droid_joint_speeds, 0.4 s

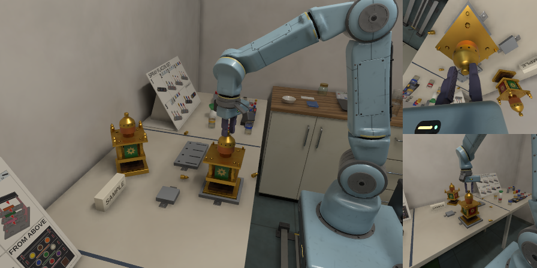R joints 12 9 14 114 -21 68 15, 453 0 221, 0 0 -100, 51 86 0, 23. Torso joints 507. Base. Camera 347 724 590, 22 -86 -46, -96 -26 3

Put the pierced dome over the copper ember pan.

[0.00, -0.02, 0.00, -0.07, -0.03, 0.11, -0.03, 0.68, 0.000, 0.000, 0.000, 0.000]
